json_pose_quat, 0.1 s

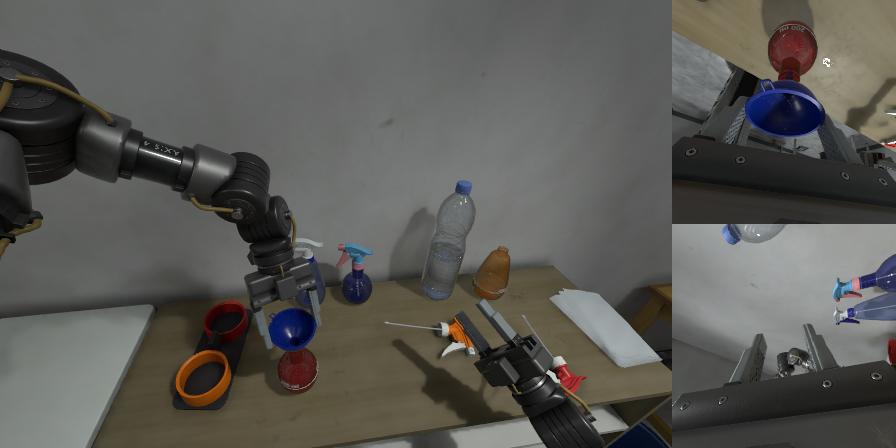R 506 -212 193, 68 59 44, 23 39 -89, 46. L 450 118 177, -36 -24 -90, 56 -83 0, 84. Camera 129 8 630, 83 8 -56, 10 -100 0
{"right": {"position": [0.506, -0.212, 0.193], "rotation": [0.794, -0.467, 0.254, -0.296], "gripper": 0.046}, "left": {"position": [0.450, 0.118, 0.177], "rotation": [0.062, 0.933, 0.287, -0.209], "gripper": 0.084}}

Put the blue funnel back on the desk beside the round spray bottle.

{"left": {"position": [0.449, 0.118, 0.188], "rotation": [0.062, 0.933, 0.287, -0.210], "gripper": 0.081}}
